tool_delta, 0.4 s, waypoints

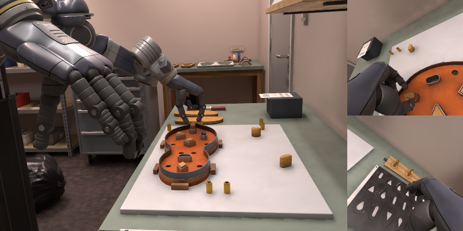R -105 116 366, 0 100 0, 98 0 -20, 96, tips 15 -12 123, 21 106 124, 4 106 125, -13 107 122, -28 104 102. L 41 255 963, 3 100 -1, -97 3 -25, 12, tips 16 -28 124, 15 -66 125, 7 -43 69, -10 -41 61, -22 -40 55. Base. Camera 331, -1 24 97, 100 6 0

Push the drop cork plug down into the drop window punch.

R500500500500500500500 L496479495496503500499t500500500i501500500m500500504r500500503l501501503 B500500500
